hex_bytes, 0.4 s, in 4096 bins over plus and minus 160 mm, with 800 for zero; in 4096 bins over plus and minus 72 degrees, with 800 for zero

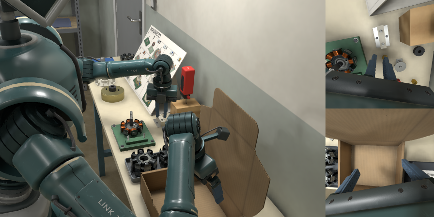R 117 571 638, 31 93 21, 56 0 -83, 110. L 14 648 1110, 0 100 8, 100 1 -7, 17. Base. Camera 720, 1 49 87, 100 -3 0

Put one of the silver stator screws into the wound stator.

80080080080080080000094282E8B9820799608D77800800800
